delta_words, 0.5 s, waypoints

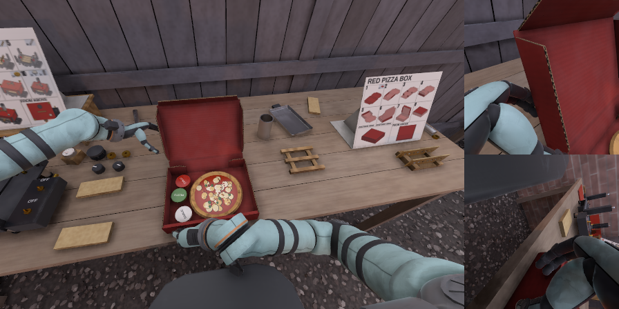R -97 513 138, -8 88 46, -99 0 -17, 45, tips 13 11 104, 18 68 105, 3 68 105. L -225 421 388, 68 71 -20, -19 -9 -98, 60, tips 13 -3 104, 17 -77 105, 3 -75 105. Base. Head -8 44. Camera 553, 1 77 63, 100 -2 0

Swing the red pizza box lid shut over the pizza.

R right 0 tipnear 1 close 1t500500500i500500500m500500500 L right 13 up 20 near 71 tipnear 6 cw 2 tipleft 7 close 1t500500500i500501500m500500500 B500500500
